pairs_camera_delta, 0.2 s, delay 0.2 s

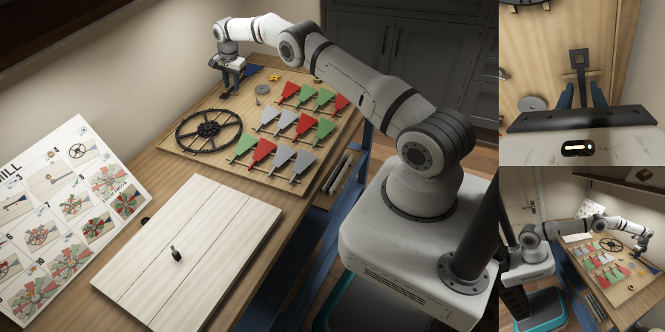R -66 -306 1339, 5 65 76, -87 -35 36, 32. Base. Camera 744, -13 -70 -70

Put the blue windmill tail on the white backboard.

position x=+0 y=+4 z=+5 rotation rx=+0.1 ry=+0.0 rz=+0.0
